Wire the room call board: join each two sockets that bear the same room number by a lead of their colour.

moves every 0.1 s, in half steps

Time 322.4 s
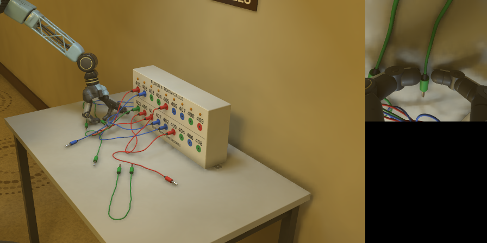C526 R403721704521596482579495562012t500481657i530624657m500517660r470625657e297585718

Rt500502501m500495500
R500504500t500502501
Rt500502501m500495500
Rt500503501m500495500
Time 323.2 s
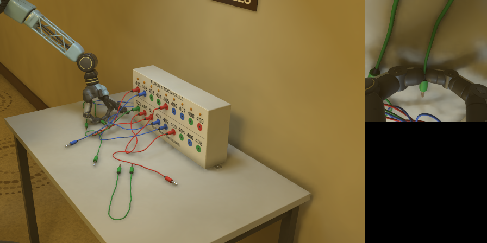C526 R403720704521596482579494562001t500484658i530624657m500509660r470625657e297585717

R502478500i500494505r500493506
R500466500t500503499i500493506
R498454500i500492506m500495497r500494505
R500450500t500504498i500492506m500494497r500492506
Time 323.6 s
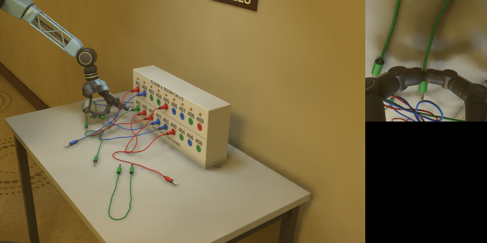C526 R403715704522596482579494562000t500485658i530618663m500507660r470618663e295581717

R500458500i500492506r500492506
R500472500i500492505m500494497r500492506
Rt500504498i500492505r500492505
R502494500i500492505
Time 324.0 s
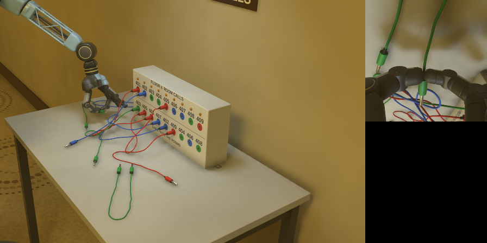C526 R403708704522596482579494562000t500485658i530607670m500507660r470607671e293577715

Ri500492505
Ri500492505r500495502
Ri500494503r500495503
Ri500509495r500509494
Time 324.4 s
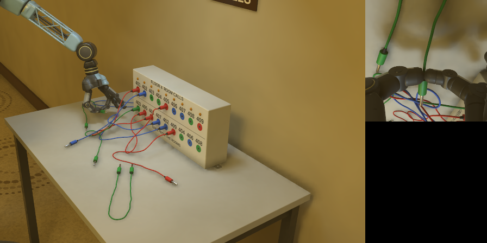C526 R404708704522596482579494562000t500485658i530598675m500507660r470602673e293577716

Ri500509495r500509495
Ri500509495r500509495
R500500498i500509494r500508494
Ri500508494r500507495
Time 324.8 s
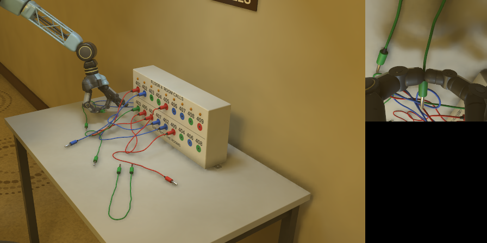C526 R404708704522596482579494562000t500485657i530609669m500507660r470614666e293577716

Ri500508494r500503497
R500500500i500507494
hold
hold
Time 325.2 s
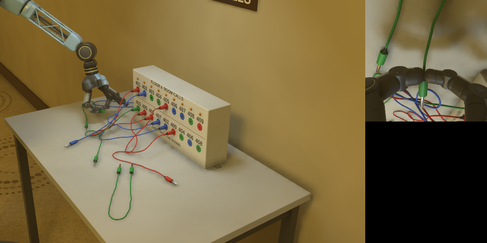C526 R403708704522596482579494562000t500485657i530619661m500507660r470616664e293577716

hold
R497492495
R492484492500498500500
R486468483502494500500
R480454474502488502500
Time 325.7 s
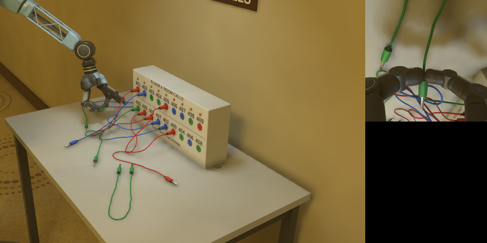C526 R402705702522596483577494563000t500485657i530620661m500507660r470617663e291574714

R472436459502484502500
R468424450502480502500
R472420439505476503500
R480422429505472503500
